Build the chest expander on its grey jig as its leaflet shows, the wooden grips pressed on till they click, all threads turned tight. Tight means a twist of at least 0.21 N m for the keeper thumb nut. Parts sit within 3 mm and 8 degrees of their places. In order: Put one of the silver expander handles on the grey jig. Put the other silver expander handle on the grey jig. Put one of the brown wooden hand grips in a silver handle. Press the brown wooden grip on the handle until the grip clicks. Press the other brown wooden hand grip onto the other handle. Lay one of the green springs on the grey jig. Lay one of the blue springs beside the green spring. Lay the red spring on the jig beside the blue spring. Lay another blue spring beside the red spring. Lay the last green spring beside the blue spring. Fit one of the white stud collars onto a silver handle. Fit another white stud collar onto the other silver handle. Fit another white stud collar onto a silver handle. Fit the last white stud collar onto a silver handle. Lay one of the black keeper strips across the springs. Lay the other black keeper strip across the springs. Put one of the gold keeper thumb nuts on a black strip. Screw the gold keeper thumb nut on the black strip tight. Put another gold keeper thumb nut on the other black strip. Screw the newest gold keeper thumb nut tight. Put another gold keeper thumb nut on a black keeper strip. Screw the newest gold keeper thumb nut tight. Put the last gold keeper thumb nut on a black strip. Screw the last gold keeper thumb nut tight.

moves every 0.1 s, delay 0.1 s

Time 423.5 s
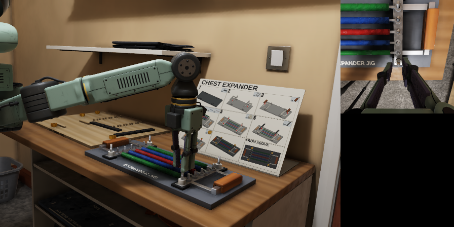C510 R513564444503600504573500432025e424531442

R482492536500512500500
R479496545501512500500
R477501548501513501500
R476504549501513502500
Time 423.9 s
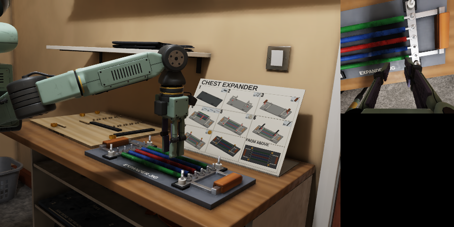C510 R504561461504600503560500420038e419528438

R476506549501513502500
R476507550501513501500
R476508550501513501500
R476509550501513501500
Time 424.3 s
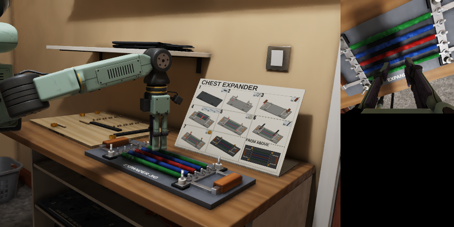C510 R493564481503600503544501410038e415527436

R476509552501513501500
R477508549501513501500
R476507550500513502500
R476506550500513502500
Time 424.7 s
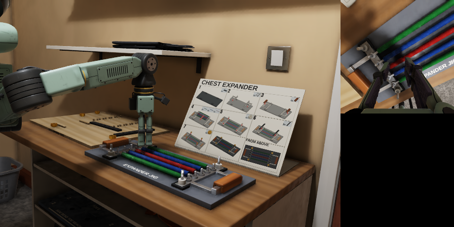C510 R481567503503600502525501403038e416524438

R476503551501513501500
R476501550501513501500e518497517
R477499549500513501500e523503519
R477500551500513501500e522497524
